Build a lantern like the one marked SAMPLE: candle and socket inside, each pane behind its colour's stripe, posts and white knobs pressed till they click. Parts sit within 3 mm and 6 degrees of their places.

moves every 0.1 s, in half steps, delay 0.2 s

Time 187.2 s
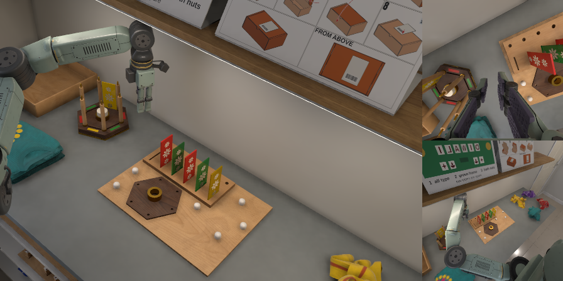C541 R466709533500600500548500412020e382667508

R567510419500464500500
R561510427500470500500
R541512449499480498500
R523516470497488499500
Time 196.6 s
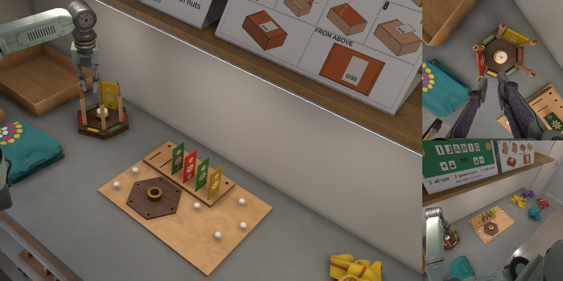C541 R422706550500600500599500512020e349661498

R592508437498530501500
R592508437498532501500
R589508441499530498500
R591508438499532498500
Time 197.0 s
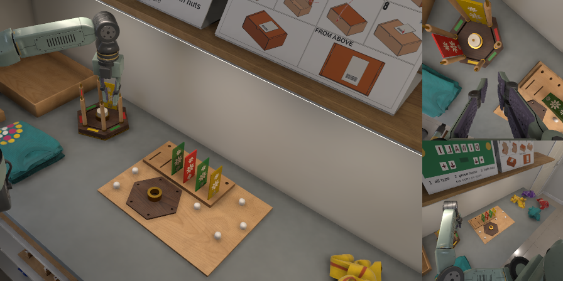C541 R441707537499600500600501491020e358660501

R589508441500532500500
R592510437500532500500
R591508440499530498500
R587506441499530498500
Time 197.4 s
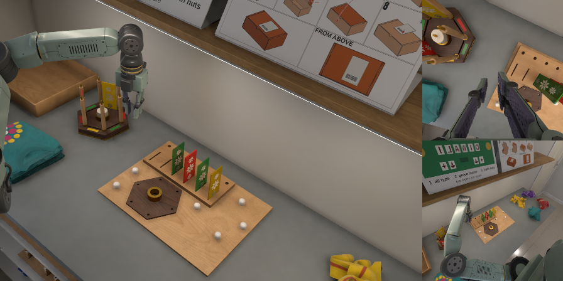C541 R461709525499600500595501468020e372661505

R589506441499528498500
R592508437500526500500
R587508440500524500500
R580508444499522498500
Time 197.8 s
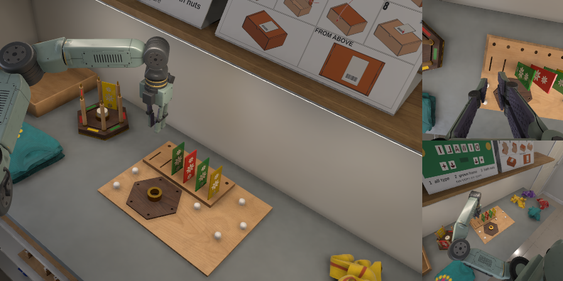C541 R480711512500600500586500449020e388661506

R560510460501516497500
R538516476501510497500
R519514489
hold
